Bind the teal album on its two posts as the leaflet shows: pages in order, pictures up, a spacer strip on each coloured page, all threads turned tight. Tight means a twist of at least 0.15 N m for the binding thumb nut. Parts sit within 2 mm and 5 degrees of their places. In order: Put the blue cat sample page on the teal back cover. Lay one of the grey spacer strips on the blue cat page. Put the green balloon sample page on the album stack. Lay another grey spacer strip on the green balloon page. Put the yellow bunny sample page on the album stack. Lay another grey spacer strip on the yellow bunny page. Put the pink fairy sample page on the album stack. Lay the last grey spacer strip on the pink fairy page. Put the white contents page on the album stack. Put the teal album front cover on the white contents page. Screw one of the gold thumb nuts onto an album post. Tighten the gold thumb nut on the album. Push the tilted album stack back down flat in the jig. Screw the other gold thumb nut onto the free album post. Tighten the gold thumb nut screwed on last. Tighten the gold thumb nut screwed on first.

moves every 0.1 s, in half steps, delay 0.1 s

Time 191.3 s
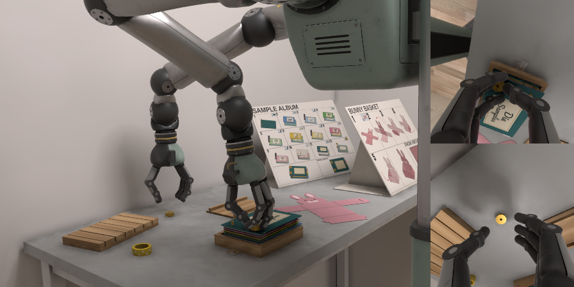C508 R463578569500600500592500538044t500468645i523530647m500530646r477530646e529469564 L516577499511599491423514562016t500509642i523500641m500475648r477500641e458459479

L507500502500610500500
L507500502500608500500e548474548
L507500499500598500500m500532487e536488535
L507500499500588500500e522508521
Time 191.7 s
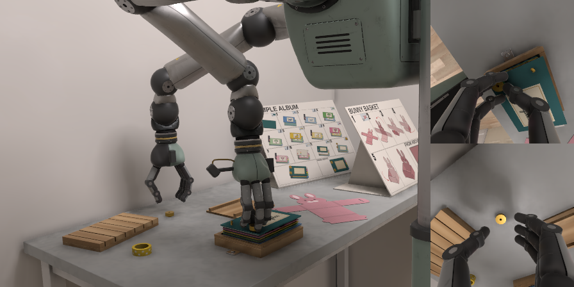C508 R463578569500600500592500538044t500468645i523530647m500530646r477530646e529469564 L517577499503599486484514598016t500509642i523500641m500475648r477500641e466455488

L506500497500584500500e510522510
L504500496500582500500e514516512
L504500496501582501500e512518510
L504500496501582501500e511516509
